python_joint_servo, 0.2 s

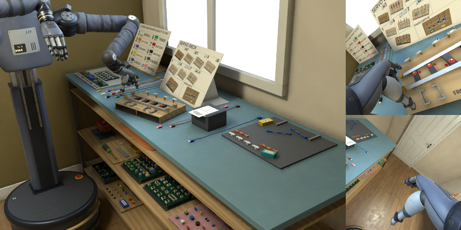R joints 113 8 -86 108 77 -96 99, 433 73 1169, 0 0 -100, 100 0 0, 96, tips 15 -12 123, 21 106 124, 4 106 125, -13 107 122, -28 104 102. L joints 53 81 -82 130 -124 108 -16, 294 430 889, 0 0 -100, 37 -93 0, 72, tips 15 12 123, 15 -105 124, 6 -43 74, -10 -40 66, -21 -39 59. Torso joints 727. Base. Camera 2010 -333 1544, -79 47 -40, 53 85 -5
right.servo_j([1.974, 0.135, -1.501, 1.891, 1.353, -1.680, 1.736])
right.gripper.move(0.096)
right.move_thumb(0.015, -0.012, 0.123)
right.move_index(0.021, 0.106, 0.124)
right.move_middle(0.004, 0.106, 0.125)
right.move_ring(-0.013, 0.107, 0.122)
right.move_little(-0.028, 0.104, 0.102)
left.servo_j([0.923, 1.418, -1.436, 2.275, -2.160, 1.877, -0.277])
left.gripper.move(0.072)
left.move_thumb(0.015, 0.012, 0.123)
left.move_index(0.015, -0.105, 0.124)
left.move_middle(0.006, -0.043, 0.074)
left.move_ring(-0.010, -0.040, 0.066)
left.move_little(-0.021, -0.039, 0.059)
torso.move(0.727)
base.move(0.000, 0.000, 0.000)

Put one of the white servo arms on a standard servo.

right.servo_j([1.972, 0.136, -1.502, 1.887, 1.352, -1.678, 1.731])
left.servo_j([0.924, 1.414, -1.436, 2.270, -2.159, 1.879, -0.279])
left.move_thumb(0.014, 0.012, 0.123)
left.move_index(0.016, -0.105, 0.123)
base.move(0.037, 0.000, -0.001)
